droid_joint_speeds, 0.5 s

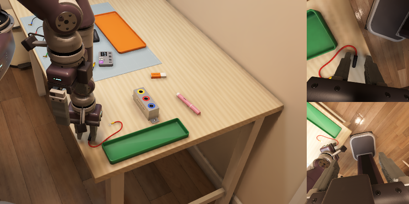R joints -38 14 28 100 0 38 38, 348 38 1123, 0 0 -100, 0 -100 0, 94. L joints -1 33 80 70 33 -3 65, 301 193 833, -1 3 -100, -99 -13 0, 33. Torso joints 867. Camera 611 -465 1653, -12 72 -68, 97 22 7

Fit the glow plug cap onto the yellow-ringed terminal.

[0.00, 0.00, 0.00, 0.00, 0.00, 0.00, 0.00, 0.00, 0.01, 0.05, -0.01, -0.05, 0.00, 0.00, 0.00, 0.76, 0.000]
